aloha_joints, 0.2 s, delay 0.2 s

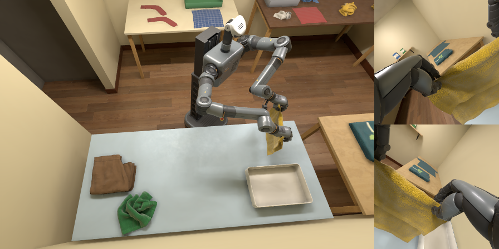R joints 82 80 -73 100 101 -33 2, 694 -213 320, 27 20 -94, 76 55 33, 4, tips 17 40 122, 25 59 124, 6 61 124, -13 55 121. L joints 118 27 -97 99 72 -101 128, 581 -53 323, 27 20 -94, -75 -56 -33, 3, tips 18 -40 122, 25 -59 124, 6 -59 124, -13 -55 121. Torso joints 647. Base. Camera 578 -944 1329, -32 34 -88, 73 69 0
[2.057, 0.472, -1.695, 1.731, 1.260, -1.768, 2.233, 0.03, 0.018, -0.040, 0.122, 0.025, -0.059, 0.124, 0.006, -0.059, 0.124, -0.013, -0.055, 0.121, 1.424, 1.404, -1.282, 1.746, 1.755, -0.570, 0.030, 0.04, 0.017, 0.040, 0.122, 0.025, 0.059, 0.124, 0.006, 0.061, 0.124, -0.013, 0.055, 0.121, 0.647, 0.000, 0.000, 0.000]

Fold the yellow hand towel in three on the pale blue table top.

[2.063, 0.461, -1.689, 1.728, 1.266, -1.779, 2.238, 0.00, 0.019, -0.048, 0.118, 0.024, -0.052, 0.122, 0.006, -0.057, 0.122, -0.014, -0.056, 0.121, 1.418, 1.427, -1.279, 1.766, 1.757, -0.561, 0.031, 0.00, 0.019, 0.049, 0.119, 0.024, 0.051, 0.121, 0.006, 0.057, 0.123, -0.014, 0.056, 0.121, 0.647, -0.033, 0.001, -0.066]
